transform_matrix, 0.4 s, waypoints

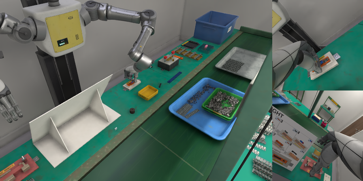R 493 -502 1049, 0 0 -100, 100 0 0, 104, tips 9 -10 133, 25 112 135, 7 113 135, -11 113 131. L 484 192 795, -4 0 -100, 100 -1 -4, 0, tips 18 -41 122, 20 -60 124, 6 -47 80, -11 -44 71. Base. Camera 1193 -588 1552, -51 59 -62, 76 65 0
right matrix: 0.000 1.000 -0.002 0.493 1.000 0.000 0.002 -0.502 0.002 -0.002 -1.000 1.049; gripper: 0.104; thumb: 0.009 -0.010 0.133; index: 0.025 0.112 0.135; middle: 0.007 0.113 0.135; ring: -0.011 0.113 0.131
left matrix: 0.006 0.999 -0.038 0.484 1.000 -0.006 -0.003 0.192 -0.003 -0.038 -0.999 0.795; gripper: 0.000; thumb: 0.018 -0.041 0.122; index: 0.020 -0.060 0.124; middle: 0.006 -0.047 0.080; ring: -0.011 -0.044 0.071
base: 0.000 0.000 0.000

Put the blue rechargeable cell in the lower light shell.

right matrix: 0.000 1.000 -0.001 0.493 1.000 0.000 0.001 -0.501 0.001 -0.001 -1.000 1.049
left matrix: 0.006 0.999 -0.038 0.485 1.000 -0.006 -0.003 0.191 -0.003 -0.038 -0.999 0.795; thumb: 0.020 -0.056 0.117; index: 0.022 -0.044 0.117; middle: 0.006 -0.047 0.077; ring: -0.011 -0.044 0.068
